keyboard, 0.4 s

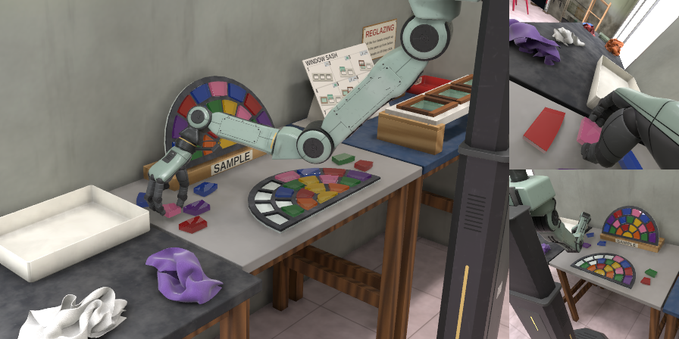R -235 884 1842, 0 100 0, -80 0 -60, 43, tips 20 25 148, 30 87 150, 8 87 150, -13 49 72. Base. Camera 927, 0 39 92, 100 -1 0

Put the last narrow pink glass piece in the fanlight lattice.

> d48 r36 w13 e4 x15 thumb 0 1 0 ring 0 1 -3
